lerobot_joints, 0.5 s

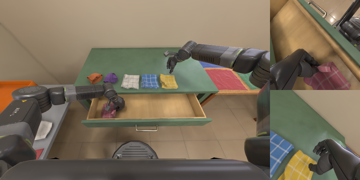R joints 98 39 -114 74 79 -47 43, 623 -261 946, -9 0 -100, 100 2 -9, 40, tips 15 19 125, 21 74 125, 4 74 125, -12 75 122, -27 77 109. L joints 67 36 -99 95 73 -58 -27, 388 140 762, 0 42 -91, -1 91 42, 0, tips 12 -41 125, 23 -50 126, 5 -53 126, -13 -47 121, -28 -48 109. Torso joints 334. Base. Head 0 52. Camera 76 -1 1417, 60 0 -80, 0 -100 0
{"right_j1.pos": 97.7, "right_j2.pos": 39.1, "right_j3.pos": -113.9, "right_j4.pos": 74.2, "right_j5.pos": 78.6, "right_j6.pos": -46.9, "right_j7.pos": 42.9, "right_grip.pos": 42, "right_thumb_x.pos": 14.9, "right_thumb_y.pos": 19.2, "right_thumb_z.pos": 124.5, "right_index_x.pos": 20.6, "right_index_y.pos": 73.9, "right_index_z.pos": 124.9, "right_middle_x.pos": 4.0, "right_middle_y.pos": 74.5, "right_middle_z.pos": 125.2, "right_ring_x.pos": -12.2, "right_ring_y.pos": 74.7, "right_ring_z.pos": 121.7, "right_little_x.pos": -27.3, "right_little_y.pos": 76.7, "right_little_z.pos": 109.0, "left_j1.pos": 66.7, "left_j2.pos": 35.9, "left_j3.pos": -99.3, "left_j4.pos": 95.0, "left_j5.pos": 72.8, "left_j6.pos": -58.3, "left_j7.pos": -26.9, "left_grip.pos": 0, "left_thumb_x.pos": 12.3, "left_thumb_y.pos": -40.7, "left_thumb_z.pos": 124.7, "left_index_x.pos": 23.3, "left_index_y.pos": -50.3, "left_index_z.pos": 125.7, "left_middle_x.pos": 4.6, "left_middle_y.pos": -52.9, "left_middle_z.pos": 126.4, "left_ring_x.pos": -12.9, "left_ring_y.pos": -47.1, "left_ring_z.pos": 121.4, "left_little_x.pos": -28.0, "left_little_y.pos": -48.5, "left_little_z.pos": 109.4, "t1.pos": 333.7, "forward.pos": 0.0, "left.pos": 0.0, "turn_left.pos": 0.0, "pan.pos": 0.0, "tilt.pos": 51.9}

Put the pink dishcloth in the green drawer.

{"right_j1.pos": 97.7, "right_j2.pos": 39.1, "right_j3.pos": -113.9, "right_j4.pos": 74.2, "right_j5.pos": 78.6, "right_j6.pos": -47.0, "right_j7.pos": 43.0, "right_grip.pos": 42, "right_thumb_x.pos": 15.0, "right_thumb_y.pos": 19.0, "right_thumb_z.pos": 124.5, "right_index_x.pos": 20.5, "right_index_y.pos": 73.9, "right_index_z.pos": 124.9, "right_middle_x.pos": 4.0, "right_middle_y.pos": 74.5, "right_middle_z.pos": 125.1, "right_ring_x.pos": -12.2, "right_ring_y.pos": 74.7, "right_ring_z.pos": 121.7, "right_little_x.pos": -27.4, "right_little_y.pos": 76.9, "right_little_z.pos": 109.0, "left_j1.pos": 67.3, "left_j2.pos": 34.0, "left_j3.pos": -100.3, "left_j4.pos": 94.5, "left_j5.pos": 72.6, "left_j6.pos": -58.0, "left_j7.pos": -25.2, "left_grip.pos": 12, "left_thumb_x.pos": 15.2, "left_thumb_y.pos": -29.0, "left_thumb_z.pos": 124.6, "left_index_x.pos": 21.0, "left_index_y.pos": -62.8, "left_index_z.pos": 125.9, "left_middle_x.pos": 4.5, "left_middle_y.pos": -63.5, "left_middle_z.pos": 126.3, "left_ring_x.pos": -12.9, "left_ring_y.pos": -63.2, "left_ring_z.pos": 122.6, "left_little_x.pos": -28.1, "left_little_y.pos": -69.0, "left_little_z.pos": 110.3, "t1.pos": 333.6, "forward.pos": 0.1, "left.pos": -0.2, "turn_left.pos": 0.0, "pan.pos": -0.1, "tilt.pos": 51.9}
